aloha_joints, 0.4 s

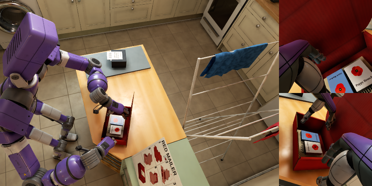R joints 54 40 -16 111 73 -85 -23, 477 -162 918, -2 10 -100, 52 85 7, 31, tips 15 24 124, 21 70 125, 4 70 125, -12 71 122. L joints 75 25 -59 116 21 -97 65, 505 32 897, 2 -3 -100, -100 -2 -2, 96, tips 15 10 124, 21 -101 126, 4 -102 125, -13 -103 122. Torso joints 417. Base. Camera 580 -431 1986, 3 51 -86, 99 12 11
[1.300, 0.442, -1.023, 2.022, 0.374, -1.700, 1.137, 1.00, 0.015, 0.010, 0.124, 0.021, -0.101, 0.126, 0.004, -0.102, 0.125, -0.013, -0.103, 0.122, 0.949, 0.693, -0.283, 1.936, 1.270, -1.478, -0.395, 0.32, 0.015, 0.024, 0.124, 0.021, 0.070, 0.125, 0.004, 0.070, 0.125, -0.012, 0.071, 0.122, 0.417, 0.000, 0.000, 0.000]

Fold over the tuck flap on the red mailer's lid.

[1.300, 0.515, -0.986, 2.082, 0.458, -1.637, 1.047, 0.98, 0.015, 0.006, 0.125, 0.021, -0.101, 0.125, 0.004, -0.100, 0.125, -0.013, -0.100, 0.122, 1.011, 0.694, -0.280, 1.942, 1.282, -1.514, -0.346, 0.32, 0.015, 0.024, 0.124, 0.021, 0.070, 0.125, 0.004, 0.070, 0.125, -0.012, 0.072, 0.122, 0.417, 0.000, 0.000, 0.000]
